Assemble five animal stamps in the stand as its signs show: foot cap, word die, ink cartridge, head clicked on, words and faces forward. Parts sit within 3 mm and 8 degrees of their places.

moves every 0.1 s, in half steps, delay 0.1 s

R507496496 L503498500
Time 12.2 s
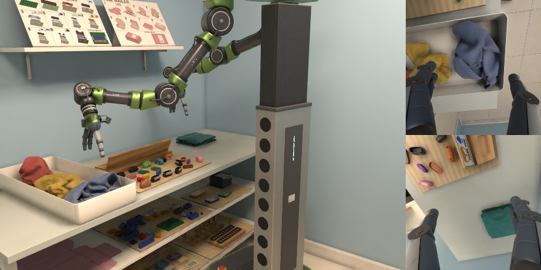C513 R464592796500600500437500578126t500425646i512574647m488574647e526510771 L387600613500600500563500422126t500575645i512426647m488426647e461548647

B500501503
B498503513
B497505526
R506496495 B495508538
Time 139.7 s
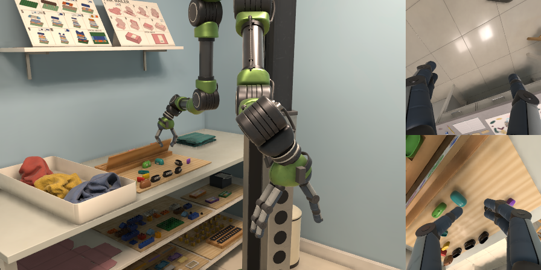C513 R453630739500600500594500535038t500472646i512528647m488527647e503557668 L542589429500600500594500533126t500575645i512426647m488426647e534537508

R586558443498440501500
R563544457499458498500
R542530472
R524516485
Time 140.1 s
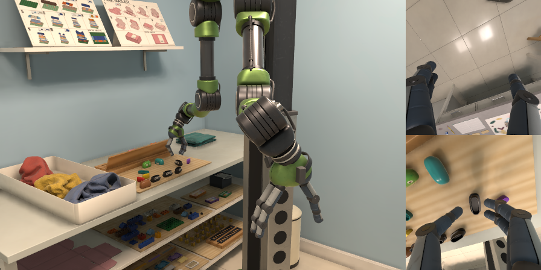C513 R464638731500600500581500558038t500472646i512528647m488527647e505556664 L542589428500600500594500533126t500575645i512426647m488426647e534537508

R512508495
hold
hold
hold
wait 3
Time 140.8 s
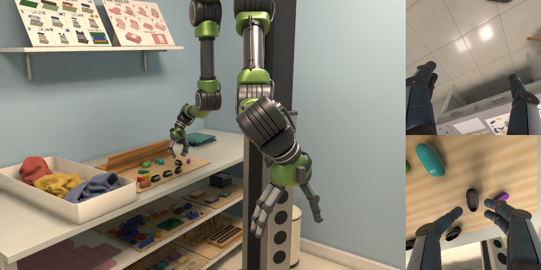C513 R466639730500600500581500559038t500472646i512528647m488527647e505556663 L542589428500600500594500533126t500575645i512426647m488426647e534537508

hold
R501502504
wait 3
R498520501t500505500i500495500m500496500
R498536501501500502500m500495500
R498544501t500505500i500495500m500495500
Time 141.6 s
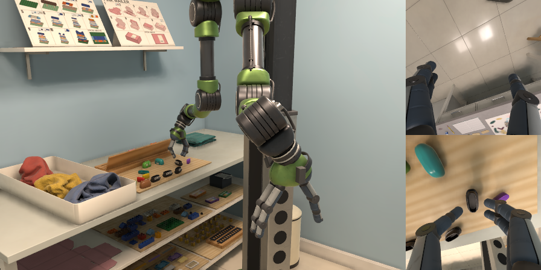C513 R465641730500600500581500559034t500474646i512526647m488525647e505556664 L542589428500600500594500533126t500575645i512426647m488426647e534537508

R498540501t500505500i500495500m500495500
R500528503t500505500i500495500m500495500
Rt500505500i500495500m500495500
Rt500505500i500495500m500495500
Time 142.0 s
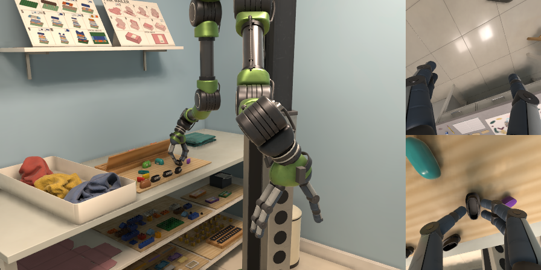C513 R465647730500600500581500559022t500480646i512520647m488519647e504557665 L542589429500600500594500533126t500575645i512426647m488426647e534537508

Rt500505500i500495500m500495500
R501500502t500501500i500498500m500499500
Rt500504498i500497499m500497499
Rt500508496i500494497m500494497
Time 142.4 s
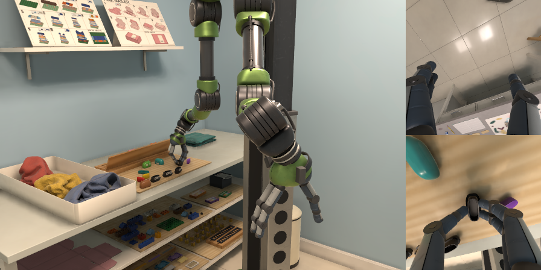C513 R465647730500600500581500559018t500482646i512517647m488517647e504557665 L542589428500600500594500533126t500575645i512426647m488426647e534537508

Rt500512495i500492496m500492496
R500492503i500492497m500492497
R497476505t500510496
R486452512498508501500
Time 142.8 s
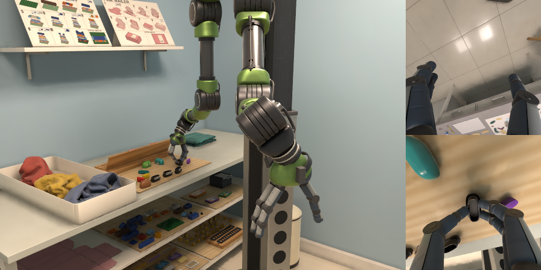C513 R465646730500600500581500559016t500484645i512517646m488517646e504557665 L542589429500600500594500533126t500575645i512426647m488426647e534537508

R470432523498524501500
R450416537500542500500
R431412548500556500500
R414412560500566500500
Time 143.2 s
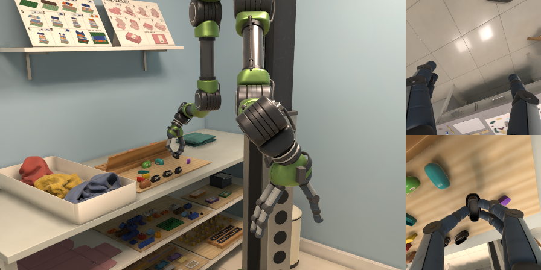C513 R458634735500600500590500543015t500484645i512517646m488517646e504557665 L542589428500600500594500533126t500575645i512426647m488426647e534537508

R404418566500572500500
R396424572500574500500
R392434573498574501500
R389452576498574501500
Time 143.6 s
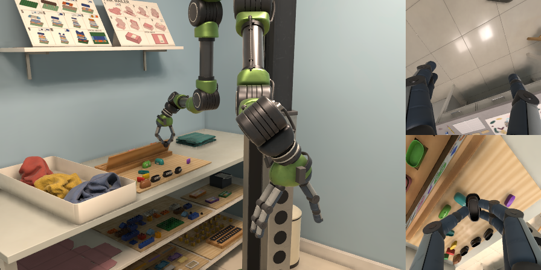C513 R443621746501600500600499505015t500484645i512517646m488517646e501557672 L542589428500600500594500533126t500575645i512426647m488426647e534537508

R384474577498574501500
R386504576500574500500
R390536572500574500500
R402560564500568500500
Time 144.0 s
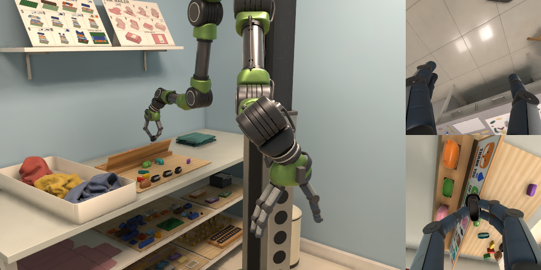C513 R425620758502600499594498465015t500484645i512517646m488517646e492555684 L542589429500600500594500533126t500575645i512426647m488426647e534537508

R417570554501560502500
R439562539501544502500
R463546524501526502500
R482528513
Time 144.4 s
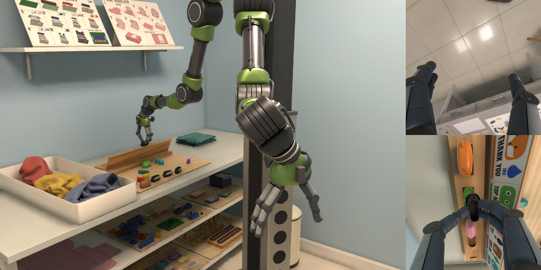C513 R413630766501600498580498441015t500484645i512517646m488517646e482551694 L541589429500600500594500533126t500575645i512426647m488426647e534537508

hold
R500506503t500509497i500491497m500491497
hold
hold
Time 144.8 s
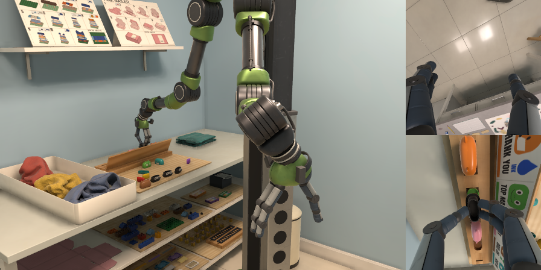C513 R412632766501600498579498439015t500484645i512517646m488517646e480550695 L542589429500600500594500533126t500575645i512426647m488426647e534537508

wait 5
R503498500
hold
hold
hold
R503520500500504497500
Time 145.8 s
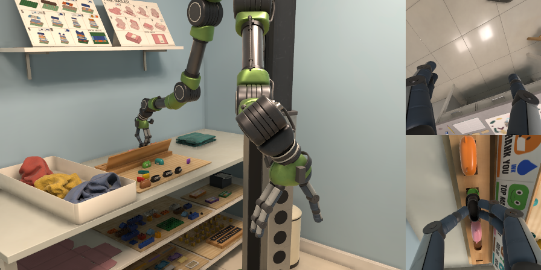C513 R412632766501600498579498439015t500484645i512517646m488517646e480550695 L542589429500600500594500533126t500575645i512426647m488426647e534537508

R503536500500506497500
R503546500500506497500
R501542502
R501534502
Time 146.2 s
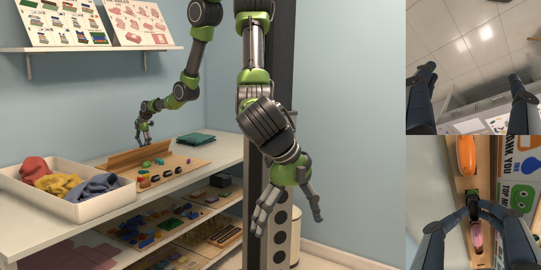C513 R413637766502600498578497437015t500484645i512517646m488517646e478549696 L542589429500600500594500533126t500575645i512426647m488426647e534537508

R501524502
R501514502
hold
hold
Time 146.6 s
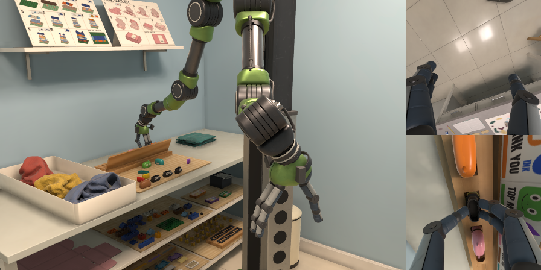C513 R412640766502600499577497437015t500484645i512516646m488517646e477549698 L542589429500600500594500533126t500575645i512426647m488426647e534537508

hold
R503502500t500506498i500493498m500493498
R503500500t500502499i500498499m500498499
R503498500t500499500i500501500m500501500
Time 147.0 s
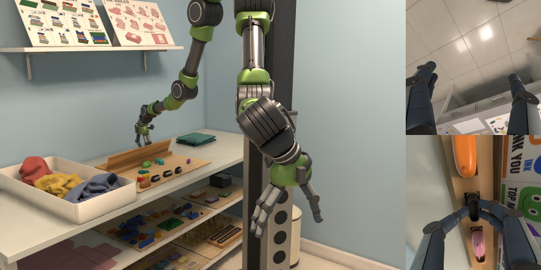C513 R412640766502600499577497437016t500484645i512516646m488517646e477549698 L542589429500600500594500533126t500575645i512426647m488426647e534537508

R503496500t500498500i500502500m500502500
R503484500t500497500i500503500m500503500
R503468500t500496500i500504500m500504500
R513442497500498500500t500495500i500505500m500504500
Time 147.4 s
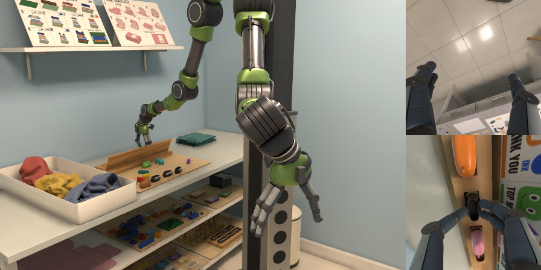C513 R413639766503600499577497437023t500480645i512520646m488520646e478549696 L541589429500600500594500533126t500575645i512426647m488426647e534537508

R529422491500494500500
R556416479501488502500t500497500m500502500
R582422470501484502500
R603440460500482500500
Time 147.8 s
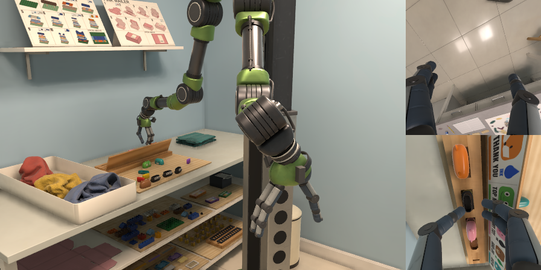C513 R419626763502600500580498441030t500476645i512523646m488523646e487553688 L541589429500600500594500533126t500575645i512426647m488426647e534537508

R616458457500482500500
R622482452498482501500
R623502453498480501500
R623522453500480500500
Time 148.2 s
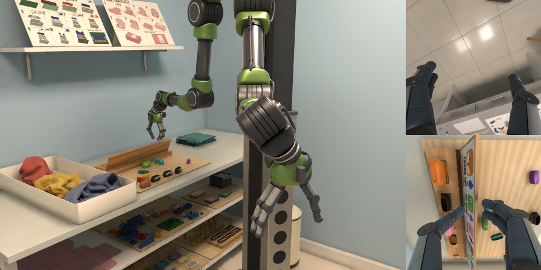C513 R438622756501600500586499449031t500476645i512523646m488523646e499556675 L542589429500600500594500533126t500575645i512426647m488426647e534537508

R619536454500480500500
R617548456500482500500
R614554456500482500500
R613558457500482500500
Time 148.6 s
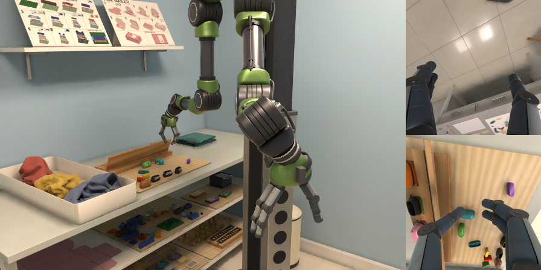C513 R457628748501600500591499459031t500476645i512523646m488523646e505556663 L542589428500600500594500533126t500575645i512426647m488426647e534537508

R611558458500482500500
R603556460498482501500
R591550465498486501500
R567540474500490500500
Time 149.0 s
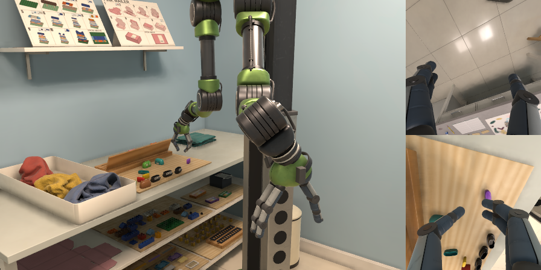C513 R473637741500600500595500467031t500476645i512523646m488523646e506555655 L542589428500600500594500533126t500575645i512426647m488426647e534537508

R545528482
R525516492
hold
hold
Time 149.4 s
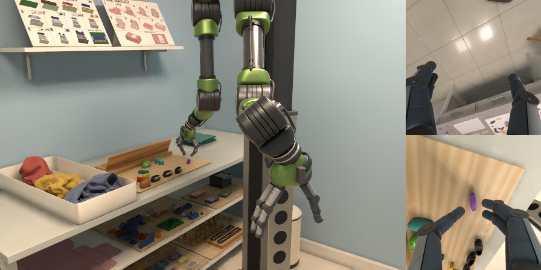C513 R479640738500600500595500470031t500476645i512523646m488523646e505555653 L542589428500600500594500533126t500575645i512426647m488426647e534537508

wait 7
R501502504
hold
hold
R500500503
hold
hold
R497518503t500504500i500495500m500496500
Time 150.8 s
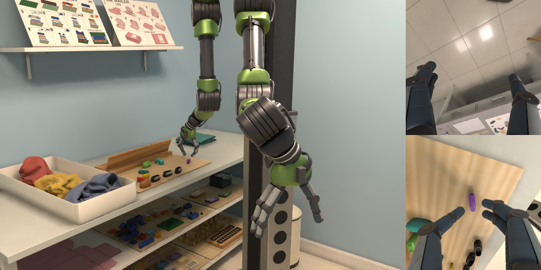C513 R479640738500600500595500470031t500476645i512523646m488523646e505555653 L542589428500600500594500533126t500575645i512426647m488426647e534537508

R495536504498498501500
R495544504i500495500m500496500
R498540504t500504500i500495500m500496500
R500528503i500495500m500496500
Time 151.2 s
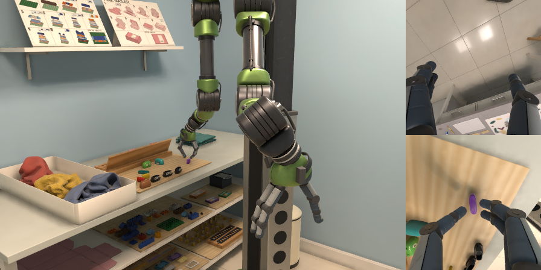C513 R478645739500600500595500470022t500479645i512519646m488519646e504556656 L542589428500600500594500533126t500575645i512426647m488426647e534537508

Rt500504500i500495500m500496500
Rt500504500i500495500m500496500
Ri500495500m500496500
Rt500504500i500495500m500496500
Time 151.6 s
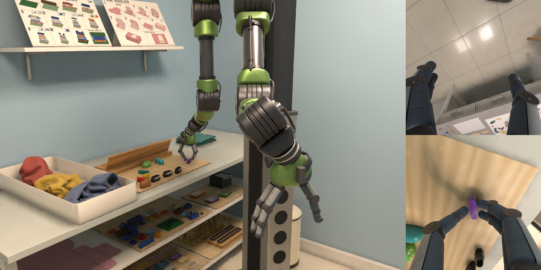C513 R478648739500600500596500470013t500484645i512513647m488515646e504556656 L542589428500600500594500533126t500575645i512426647m488426647e534537508

Rt500499500i500499500m500495500
Rt500502499i500498499m500499499
Rt500505498i500496498m500497498
R500494503t500507498i500495498
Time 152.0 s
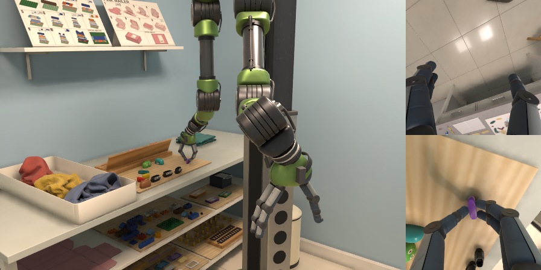C513 R478648739500600500596500470011t500484645i512512647m488513647e504556656 L542589428500600500594500533126t500575645i512426647m488426647e534537508

R495478504m500497499
R484458509m500496499
R468440514500504500500
R445428525500508500500
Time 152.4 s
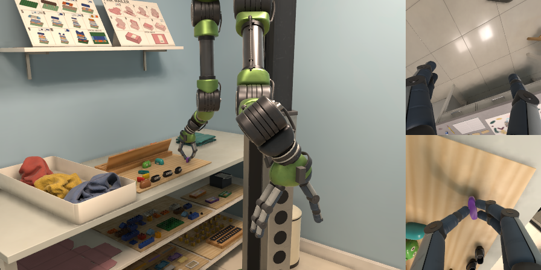C513 R477644739500600500596500470010t500485645i512511647m488513646e505556655 L542589428500600500594500533126t500575645i512426647m488426647e534537508

R425424532499514498500
R410424539499516498500
R400428543500518500500
R393434546500518500500
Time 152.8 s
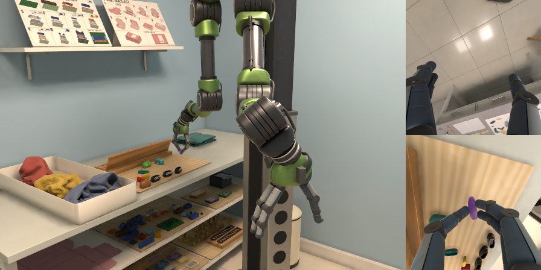C513 R465632744501600500593499464010t500485645i512511647m488513646e506556660 L542589428500600500594500533126t500575645i512426647m488426647e534537508

R390440546500518500500
R387446546500518500500
R385454547498518501500
R383468547498518501500
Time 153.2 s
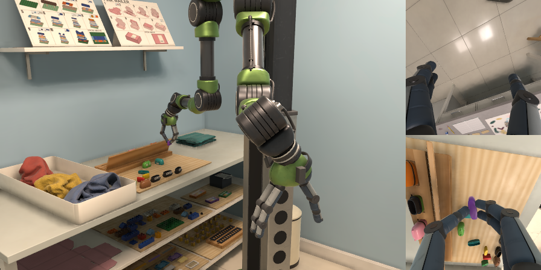C513 R448622752502600500589498455010t500485645i512511647m488513646e502557670 L542589429500600500594500533126t500575645i512426647m488426647e534537508

R381486548498518501500
R380508547499518498500
R383530544499518498500
R393544541500516500500
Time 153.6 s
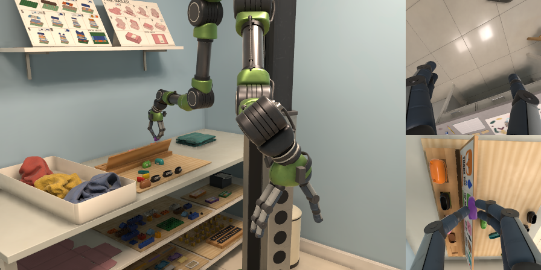C513 R429621759502600498584497446010t500485645i512511647m488513646e492555684 L542589429500600500594500533126t500575645i512426647m488426647e534537508

R408548536500514500500
R430542528501510502500
R455530518
R477518509
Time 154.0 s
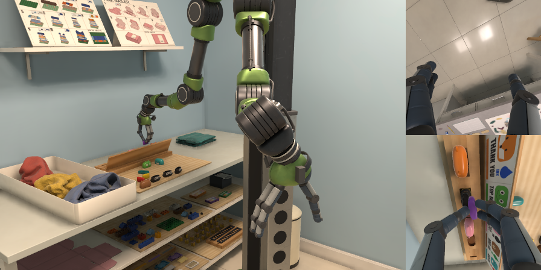C513 R414628765503600498580497440010t500485645i512511647m488513646e482551693 L541589429500600500594500533126t500575645i512426647m488426647e534537508

R491508505
R500504503500500500500
R500500503
hold
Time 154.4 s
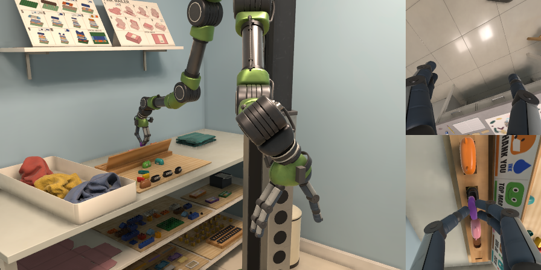C513 R412630766502600498579497439010t500485645i512511647m488513646e480550694 L542589429500600500594500533126t500575645i512426647m488426647e534537508

hold
hold
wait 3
R503498500
hold
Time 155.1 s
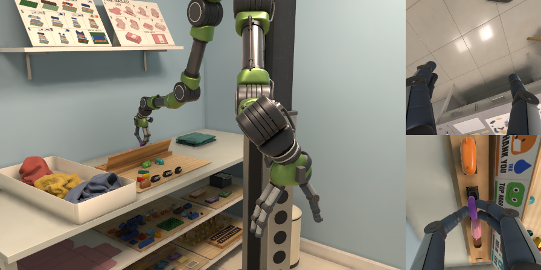C513 R412629766502600498579497439010t500485645i512511647m488513646e480550694 L542589429500600500594500533126t500575645i512426647m488426647e534537508

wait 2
R504516499503510503500
R506532498504518505500
R507540496502518506500
R506536498
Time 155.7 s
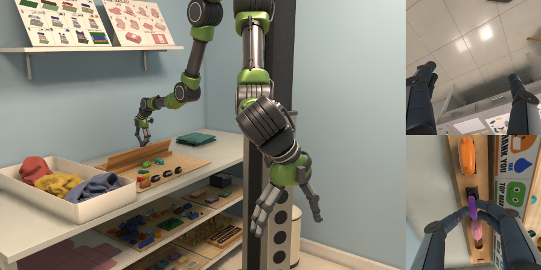C513 R412632765501600499576499435010t500485645i512511647m488513646e481551694 L542589429500600500594500533126t500575645i512426647m488426647e534537508

R503528500
R501520502500502500500
R501512502
hold
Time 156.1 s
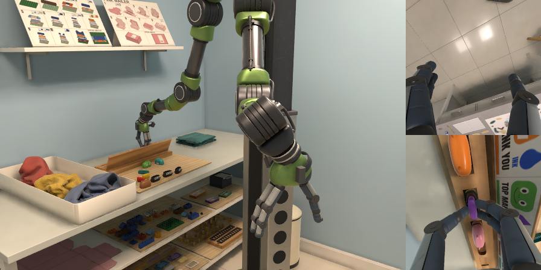C513 R413637765500600499574500432010t500485645i512511647m488513646e480550694 L542589429500600500594500533126t500575645i512426647m488426647e534537508

hold
hold
R501500502t500504499i500497499m500497499
R501502502t500501500i500499500m500499500
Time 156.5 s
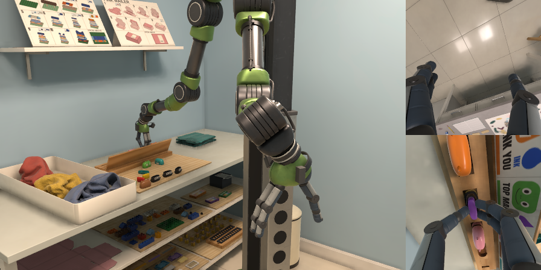C513 R413637765500600500574500432010t500485645i512511647m488513646e480550694 L542589429500600500594500533126t500575645i512426647m488426647e534537508

Rt500499500i500501500m500501500
R501498502t500498500i500502500m500502500
R503482500502496499500t500497500i500503500m500504500
R503462497503490497500t500496500i500504500m500505500
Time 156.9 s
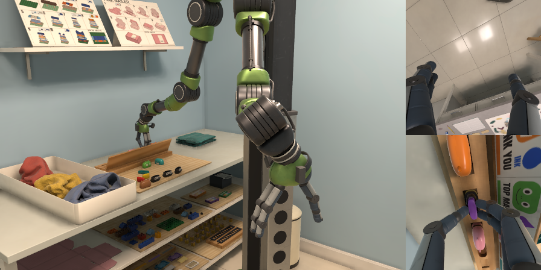C513 R413637765500600500574500433015t500483645i512513647m488515647e480550694 L542589429500600500594500533126t500575645i512426647m488426647e534537508

R507442484502472499500t500489500i500513500m500511500
R513430466498452501500t500491500
R521432438497426503500
R528440416497406503500
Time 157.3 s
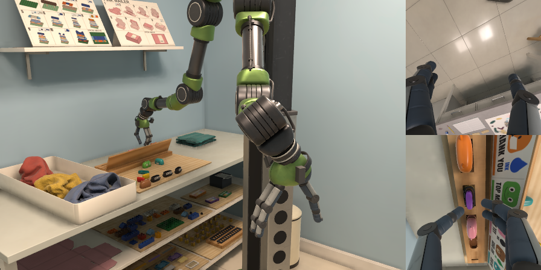C513 R414627761501600500587500450035t500473645i512525647m488525647e485553689 L542589429500600500594500533126t500575645i512426647m488426647e534537508

R532458399498392501500
R533472391500386500500
R534488385500384500500
R535500384497384500500
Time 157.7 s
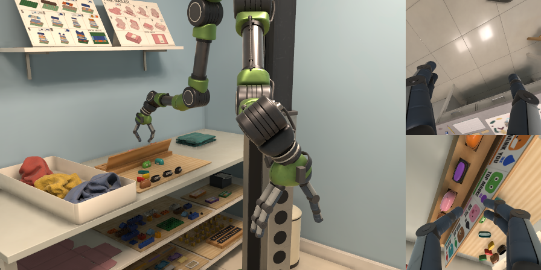C513 R419621744501600501600499508037t500473645i512526647m488526647e493555681 L542589429500600500594500533126t500575645i512426647m488426647e534537508

R537510382497384500500
R536516385497384500500
R536522385497384500500
R536528385499384498500
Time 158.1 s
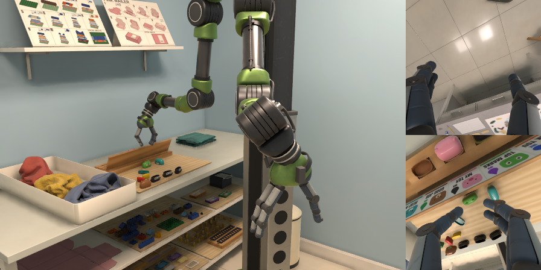C513 R424623725500600502575499566037t500473645i512526647m488526647e497556675 L542589429500600500594500533126t500575645i512426647m488426647e534537508

R536532385499384498500
R536534385499384498500
R538534387497384500500
R538534387497384500500
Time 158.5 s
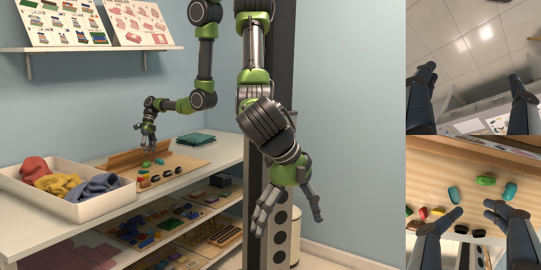C513 R429628706500600502520498598037t500473645i512526647m488526647e500557671 L542589428500600500594500533126t500575645i512426647m488426647e534537508

R538532387497384500500
R536532388499384498500
R539532388500386500500
R537532390500388503500
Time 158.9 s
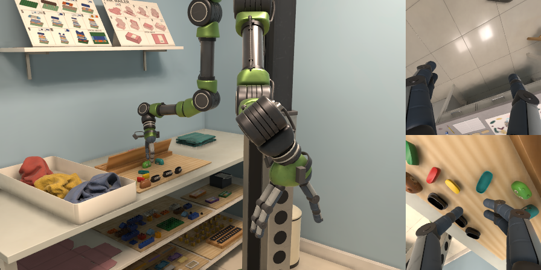C513 R435634688499600502458498591037t500473645i512526647m488526647e504557669 L542589428500600500594500533126t500575645i512426647m488426647e534537508

R536530397500398503500
R532528408500412503500
R523522431499440498500
R517516455
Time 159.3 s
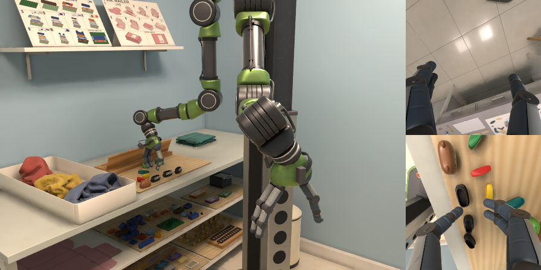C513 R439638672497600501419497558037t500473645i512526647m488526647e508556668 L542589428500600500594500533126t500575645i512426647m488426647e534537508

R509508477497488497500
hold
R503500497
hold
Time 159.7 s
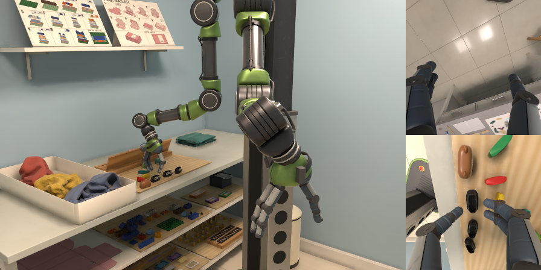C513 R440639669498600500416498554037t500473645i512526647m488526647e508556669 L542589429500600500594500533126t500575645i512426647m488426647e534537508

hold
R501500502
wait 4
R500500503
hold
hold
R501518504500502497500t500505500i500494500m500495500
R504536505500506497500
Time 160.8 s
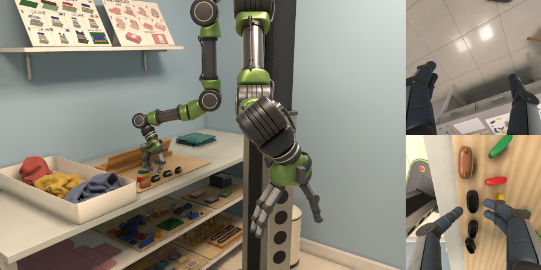C513 R440640669498600500416499554035t500473645i512525647m488525647e508557669 L542589428500600500594500533126t500575645i512426647m488426647e534537508

R504544505499508496500t500505500i500494500m500495500
R503540503500510497500t500505500i500494500m500495500
R501526504t500505500i500494500m500495500
R503514503500504500500t500505500i500494500m500495500
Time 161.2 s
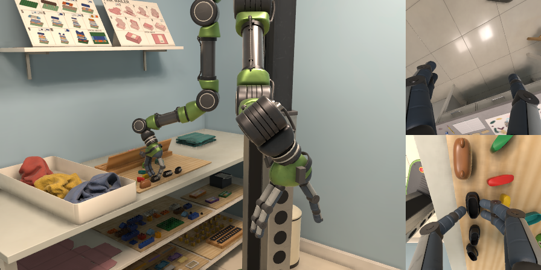C513 R441646669500600500418500558021t500480645i512518647m488519647e505557669 L542589428500600500594500533126t500575645i512426647m488426647e534537508

Rt500505500i500494500m500495500
R501502502t500499500i500499499m500495500
Rt500502499i500497498m500498499
Rt500507497i500494497m500496498
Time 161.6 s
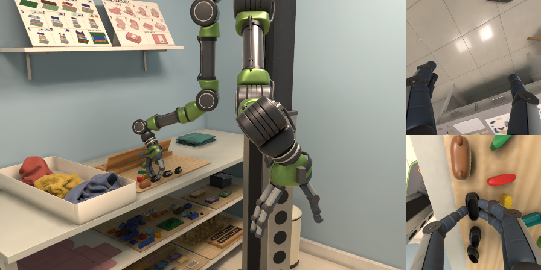C513 R441647669500600500419500558018t500481646i512516647m488516647e505557669 L542589428500600500594500533126t500575645i512426647m488426647e534537508

Rt500512496i500491497m500494497
Rm500493497
R498490504t500511496i500491497
R497476505
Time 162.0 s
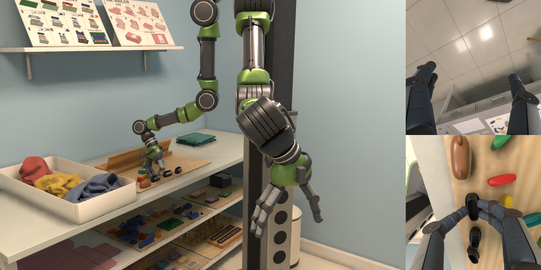C513 R441647669500600500419500558016t500483645i512515646m488516646e505557669 L542589428500600500594500533126t500575645i512426647m488426647e534537508

R489458518500488506500
R476444531503464516500
R460436549508434525500
R445438562513404531500
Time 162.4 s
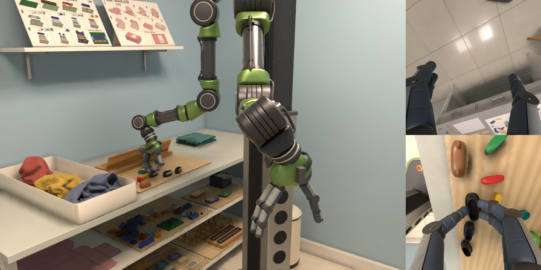C513 R437639673493600501411493545016t500483645i512515646m488516646e507557669 L542589428500600500594500533126t500575645i512426647m488426647e534537508

R436440573515384524500
R430446578516374510500
R424448580515374493500
R422452582513378476500
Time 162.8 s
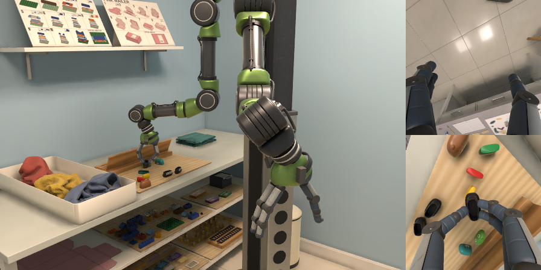C513 R426630684483599500403483481016t500483645i512515646m488516646e502557669 L542589428500600500594500533126t500575645i512426647m488426647e534537508

R421454583511384470500
R421454583509386474500
R421456583506386482500
R422458584504382492500
